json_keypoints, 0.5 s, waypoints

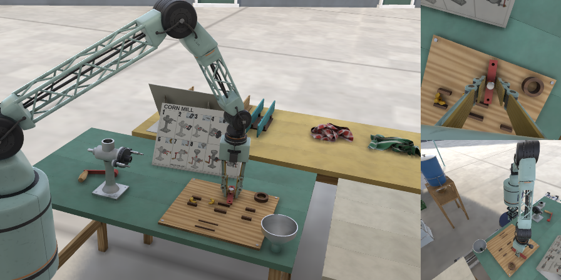R 624 -589 26, 0 0 -100, 21 -98 0, 35. Base. Camera -891 -975 1010, 86 28 -43, 33 -94 5
{"arm": {"points": [623.7, -589.1, 146.1, 618.2, -562.1, 26.2, 629.5, -615.5, 26.0]}, "base": [0.0, 0.0, 0.000]}

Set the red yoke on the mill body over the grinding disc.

{"arm": {"points": [623.6, -588.9, 152.5, 621.8, -579.0, 32.6, 625.9, -598.5, 32.5]}, "base": [0.1, 0.7, 0.000]}
